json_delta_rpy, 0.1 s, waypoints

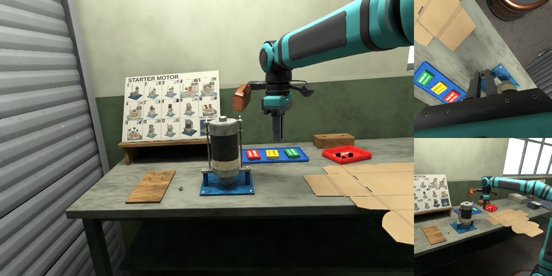R 637 -98 173, 0 0 -100, -56 83 0, 11. Camera 61 352 385, 90 -35 -28, -38 -92 -8

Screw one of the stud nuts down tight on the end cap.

{"arm": {"position": {"x": 20.6, "y": 16.6, "z": 40.8}, "rotation": {"roll": 0.3, "pitch": -0.4, "yaw": 17.5}, "grip": 0.00}}
